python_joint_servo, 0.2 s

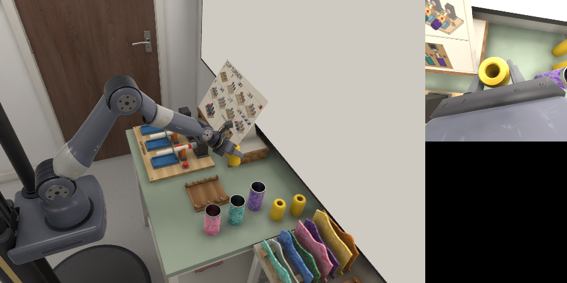R joints -4 49 76 -14 11 -7, 733 32 132, 71 0 -71, 29 -91 29, 49. Torso joints 538. Base. Camera 260 -776 977, 31 70 -65, 93 -37 5
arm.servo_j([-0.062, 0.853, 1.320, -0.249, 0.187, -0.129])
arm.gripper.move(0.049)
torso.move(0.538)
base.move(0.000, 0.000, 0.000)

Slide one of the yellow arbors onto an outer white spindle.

arm.servo_j([-0.142, 0.768, 1.440, -0.576, 0.181, 0.007])
arm.gripper.move(0.040)
